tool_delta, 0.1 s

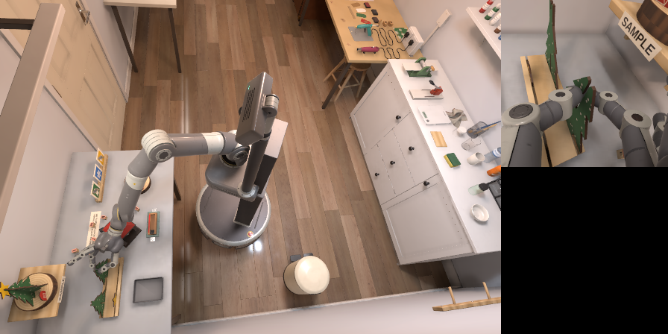R -526 1337 115, -37 48 -79, -93 -22 30, 0, tips 0 -14 175, 30 107 171, 0 7 178, -30 108 169. Base. Camera 1477, 11 89 44, 99 -12 0

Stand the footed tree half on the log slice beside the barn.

R501502499508500500500t500517492i500494503m500472484r500492505 B500500500
